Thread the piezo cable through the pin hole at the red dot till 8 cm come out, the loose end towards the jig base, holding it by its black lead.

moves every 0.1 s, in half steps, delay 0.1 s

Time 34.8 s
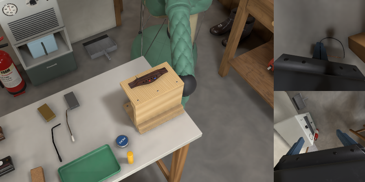C554 R362684587500600500536500407110e383676703 L525963473500600500400500508001e554785467

L512450509e530470491
L517436513e538456489
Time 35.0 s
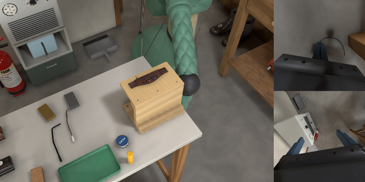C554 R362684587500600500536500407110e383676703 L526959474500600500400500507001e558781466

L520424514
L520414514
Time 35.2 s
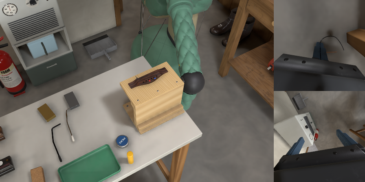C554 R362684587500600500536500407110e383676703 L528953475500600500400500508001e564775464

L521402515
L522398517
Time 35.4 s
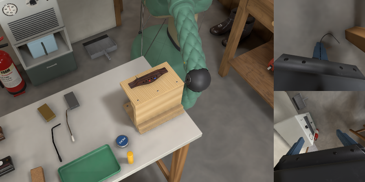C554 R362684587500600500536500407110e383676703 L530943476500600500400500508001e571766463

L523392514
L521392515
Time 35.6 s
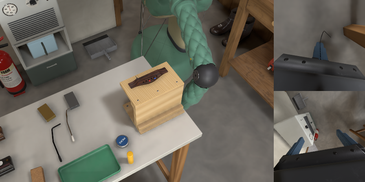C554 R362684587500600500536500407110e383676703 L532932478500600500400500508001e580758464

L521392515
L522394517
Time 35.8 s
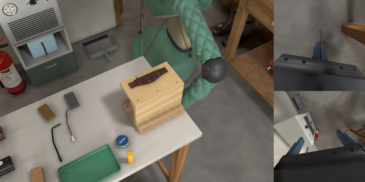C554 R362684587500600500536500407110e383676703 L535921480500600500400500507001e588749465

L523392514
L521398515
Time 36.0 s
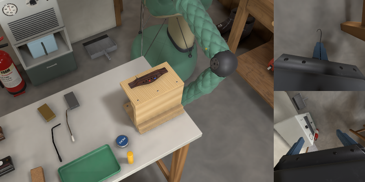C554 R362684587500600500536500407110e383676703 L537909481500600500400500507001e597741468

L517412513e563450527
L513432511
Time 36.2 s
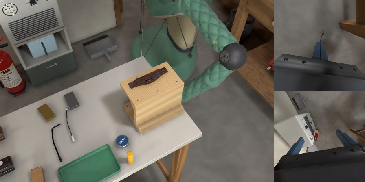C554 R363684587500600500536500407110e383676703 L539899483500600500400500507001e605734471

L510450508
L508470505
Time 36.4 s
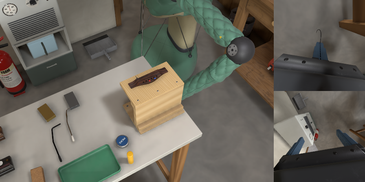C554 R362684587500600500536500407110e383676703 L540892484500600500400500507001e609731474

L504484502
L501494502
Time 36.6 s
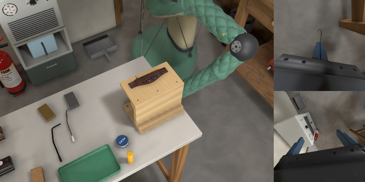C554 R362684587500600500536500407110e383676703 L541890484500600500400500507001e611730474

hold
hold
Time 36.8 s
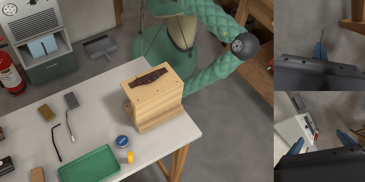C554 R362684587500600500536500407110e383676703 L541890484500600500400500507001e611730474

hold
hold
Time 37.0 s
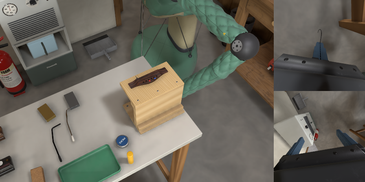C554 R362684587500600500536500407110e383676703 L541890484500600500400500507000e611730474

hold
hold
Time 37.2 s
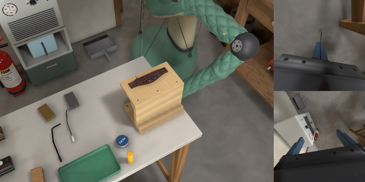C554 R362684587500600500536500407110e383676703 L541890484500600500400500507000e611730474

hold
hold
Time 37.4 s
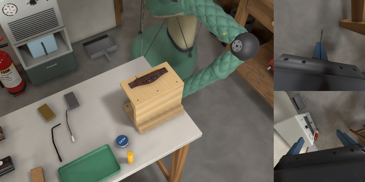C554 R362684587500600500536500407110e383676703 L541890484500600500400500507000e611730474

hold
hold
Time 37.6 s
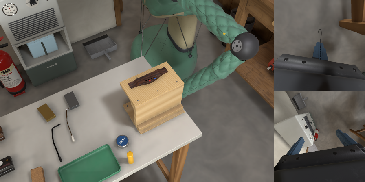C554 R362684587500600500536500407110e383676703 L541890484500600500400500507000e611730474

hold
hold
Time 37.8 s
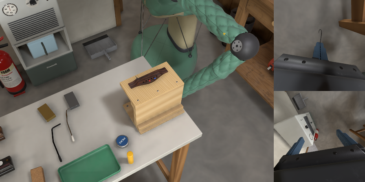C554 R362684587500600500536500407110e383676703 L541890484500600500400500507000e611730474

hold
hold
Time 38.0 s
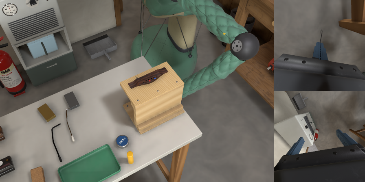C554 R362684587500600500536500407110e383676703 L541890484500600500400500507000e611730474

hold
hold
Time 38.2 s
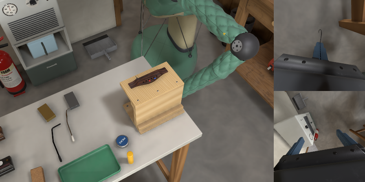C554 R362684587500600500536500407110e383676703 L541890484500600500400500507000e611730474

hold
hold
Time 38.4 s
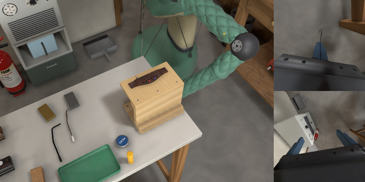C554 R362684587500600500536500407110e383676703 L541890484500600500400500507000e611730474

hold
hold
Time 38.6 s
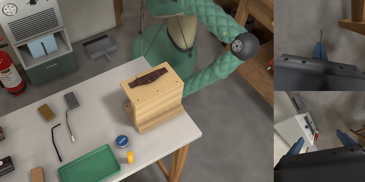C554 R362684587500600500536500407110e383676703 L541890484500600500400500507000e611730474

hold
hold
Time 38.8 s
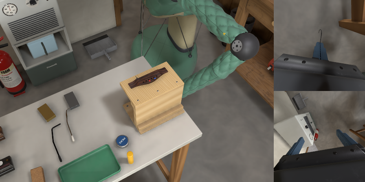C554 R362684587500600500536500407110e383676703 L541890484500600500400500507000e611730474

L500488500
L500476500
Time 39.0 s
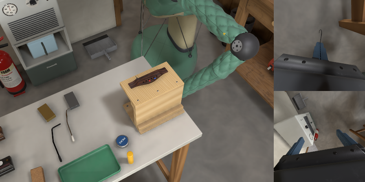C554 R362684587500600500536500407110e383676703 L541890484500600500400500507000e611729475

L503458501
L503440501
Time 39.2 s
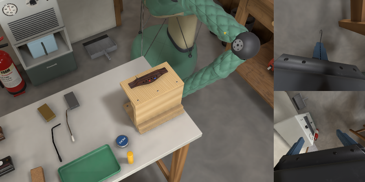C554 R362684587500600500536500407110e383676703 L541887484500600500400500507000e613727476

L503422498e548464532
L503404498
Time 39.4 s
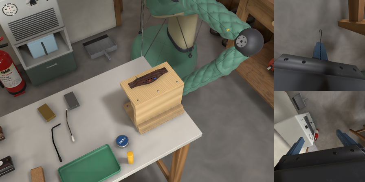C554 R362684587500600500536500407110e383676703 L541880484500600500400500507000e619723480

L503388498
L503380498e555440551
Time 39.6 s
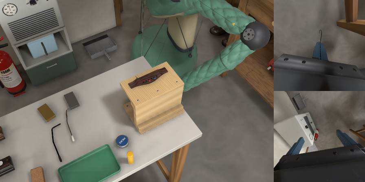C554 R363684587500600500536500407110e383676703 L542869483500600500400500507000e625716485

L505376497e556444557
L505376497e553448559
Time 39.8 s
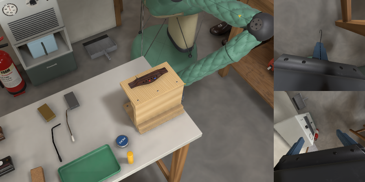C554 R362684587500600500536500407110e383676703 L542856483500600500400500507000e632709492

L505376497e548450560
L505372497e545452562
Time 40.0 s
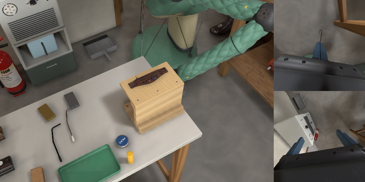C554 R362684587500600500536500407110e383676703 L542844483500600500400500508000e638704499

L503372498e542454561
L502376496e534460556
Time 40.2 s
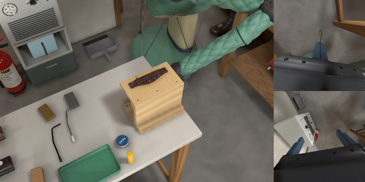C554 R362684587500600500536500407110e383676703 L543830482500600500400500507000e643698507

L502374496e532466556
L505374497e532470556
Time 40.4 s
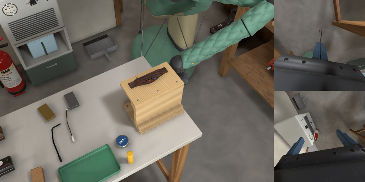C554 R362684587500600500536500407110e383676703 L543817482500600500400500508000e647694514

L505376497e527474552
L505374497e523476549
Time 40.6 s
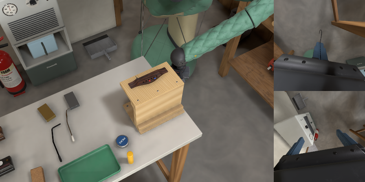C554 R362684587500600500536500407110e383676703 L544804481500600500400500508000e651690521

L504376495e519480542
L504376495e515484536
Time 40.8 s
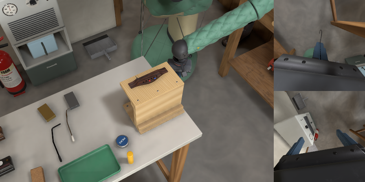C554 R362684587500600500536500407110e383676703 L544791481500600500400500508000e654688527

L503374493e509484530
L500374493e506486522
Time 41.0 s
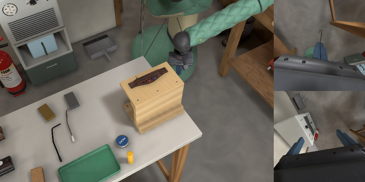C554 R362684587500600500536500407110e383676703 L545778480500600500400500508000e655686531

L498374489
L497376483e497496499
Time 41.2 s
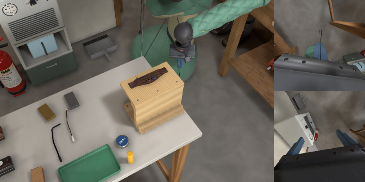C554 R362684587500600500536500407110e383676703 L544765480500600500400500508000e656684534

L494374478e499528475
L492378475e493528465
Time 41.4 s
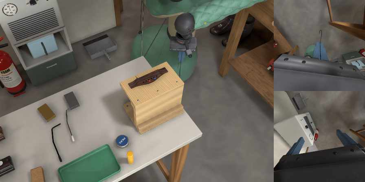C554 R362684587500600500536500407110e383676702 L544752478500600500400500508000e657687534

L492378472
L491380473
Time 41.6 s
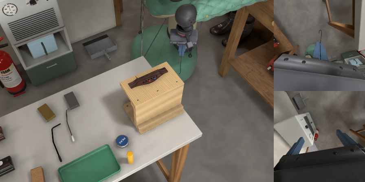C554 R363684587500600500536500407110e383676702 L543739475500600500400500508000e656687531

L490374471
L490378471497498499500
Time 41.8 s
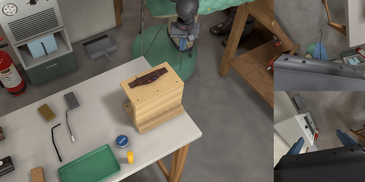C554 R362684587500600500536500407110e383676703 L542726472500600500400500508000e653685529

L490378469e463460474
L490380469496498500500e459456476
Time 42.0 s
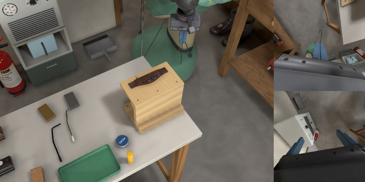C554 R362684587500600500536500407110e383676703 L541714469500600499400500507000e650681527

L488378470494498501500e458454477
L490380471494496501500e455454476
